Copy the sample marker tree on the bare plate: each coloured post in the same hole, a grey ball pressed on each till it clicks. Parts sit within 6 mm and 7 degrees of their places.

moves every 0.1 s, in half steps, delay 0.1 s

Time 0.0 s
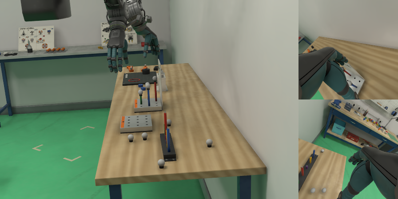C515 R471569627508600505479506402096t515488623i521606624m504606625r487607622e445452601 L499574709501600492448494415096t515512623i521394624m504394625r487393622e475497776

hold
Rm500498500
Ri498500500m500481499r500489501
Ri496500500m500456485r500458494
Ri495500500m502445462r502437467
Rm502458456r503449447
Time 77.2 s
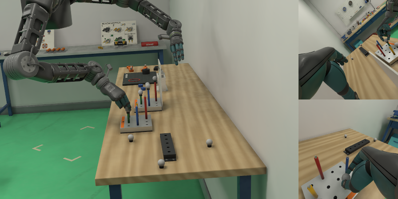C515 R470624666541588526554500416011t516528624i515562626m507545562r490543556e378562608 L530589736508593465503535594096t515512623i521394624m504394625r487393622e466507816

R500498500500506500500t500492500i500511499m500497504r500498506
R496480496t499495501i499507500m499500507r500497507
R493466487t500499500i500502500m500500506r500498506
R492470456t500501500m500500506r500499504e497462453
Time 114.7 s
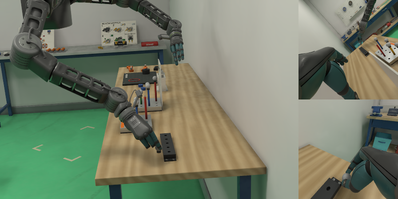C515 R501632575551584516530500405008t516530623i516561625m507544566r490541558e390546590 L530589736508593465503535594096t515512623i521394624m504394625r487393622e466507816

R489466614501476499500t504534485m500501498r500501499e481482491
R488466616501474499500
R489466614503474500500
R489464614501474501500e497490494
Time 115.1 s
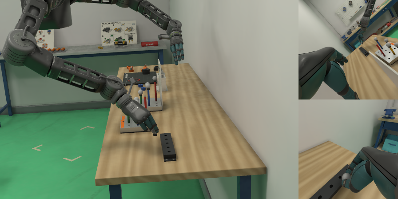C515 R498624598549584524545500411008t516530624i516561625m507545563r490542556e385543588 L530589736508593465503535594096t515512623i521394624m504394625r487393622e466507816

R489464614500474500500e503492494
R489464614500472500500e507496496
R489466614501472499500e508502500
R490466616503474500500e511508503
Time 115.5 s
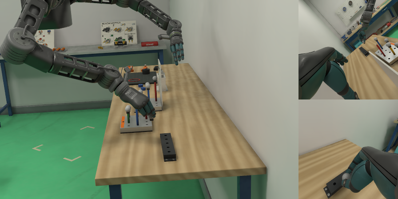C515 R496617621543584532560500420008t516530624i516561625m507545563r490542556e385541587 L530589736508593465503535594096t515512623i521394624m504394625r487393622e466507816

R490466616503474500500e514516509
R490464616500476500500e517522512
R488464616500476500500
R488464616500478500500
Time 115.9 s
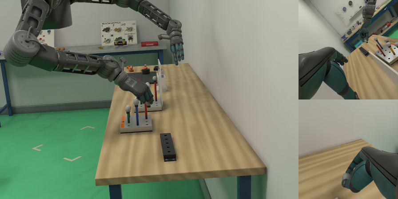C515 R493611644537584540573500432008t516530624i516561625m507545563r490542556e388544589 L530589736508593465503535594096t515512623i521394624m504394625r487393622e466507816

R489468614503478500500
R491474607503482500500e523546536
R492484595500486500500e521544538
R493502566500490500500
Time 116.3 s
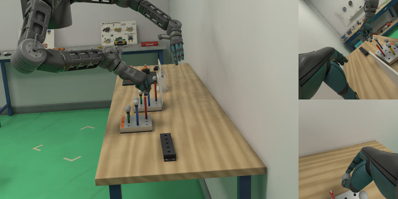C515 R491604667531584545582500443008t516530624i516561625m507545563r490542556e391553595 L530589736508593465503535594096t515512623i521394624m504394625r487393622e466507816

R496516539
R498518513
hold
R501500499500498500500
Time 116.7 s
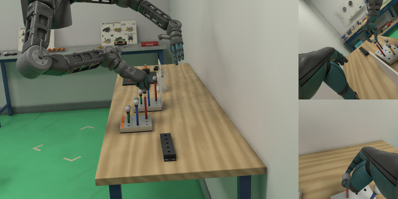C515 R490606677529584546585500447008t516530624i516561625m507545563r490542556e393558601 L530589736508593465503535594096t515512623i521394624m504394625r487393622e466507816

hold
hold
R499504499
R499508499
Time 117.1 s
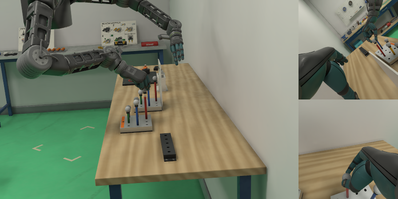C515 R490606677528584546585500448008t516530624i516561625m507545563r490542556e393558600 L530589736508593465503535594096t515512623i521394624m504394625r487393622e466507816

R499512499
R500512500
R500510500
R500508500
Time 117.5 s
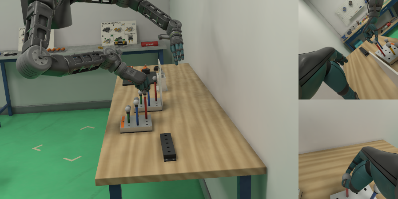C515 R490608677528584546585500448008t516530624i516561625m507545563r490542556e393558601 L530589736508593465503535594096t515512623i521394624m504394625r487393622e466507816

R500506500
hold
hold
hold
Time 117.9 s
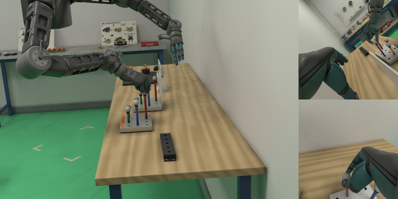C515 R490609677528584546585500448008t516530624i516561625m507545563r490542556e392559601 L530589736508593465503535594096t515512623i521394624m504394625r487393622e466507816

R500506500
R497510500
R496514498
R493516498
R493520498
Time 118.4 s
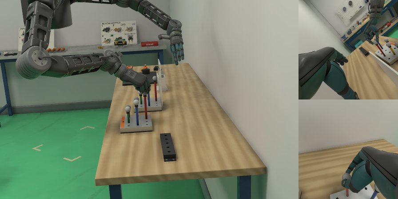C515 R490610677529584547585500448008t516530624i516561625m507545563r490542556e392559601 L530589736508593465503535594096t515512623i521394624m504394625r487393622e466507816

R492522500
R493522498
Rt500535484r500501499
R496512498
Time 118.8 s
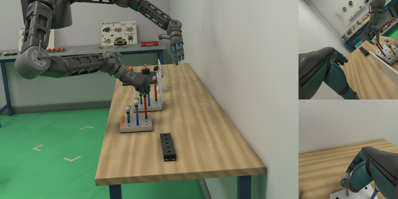C515 R489610677529583547585500448008t519530624i516561625m507545563r490542556e391559601 L530589736508593465503535594096t515512623i521394624m504394625r487393622e466507816

R499502501t500534485
R501496501
R504490502
R503486500
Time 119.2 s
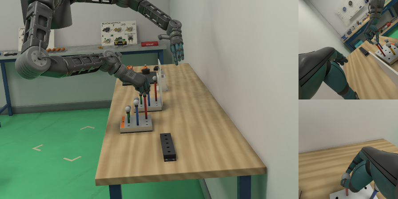C515 R489610677528584546585500448008t518530624i516561625m507545563r490543555e392559601 L530589736508593465503535594096t515512623i521394624m504394625r487393622e466507816

R500484500
R500490500t504534485
hold
hold
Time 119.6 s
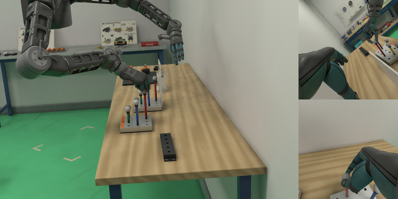C515 R490607677528584546585500448008t517530624i516561625m507545563r490543555e392558601 L530589736508593465503535594096t515512623i521394624m504394625r487393622e466507816

hold
R499506499
R499512499e501500499
R499514499e501500499
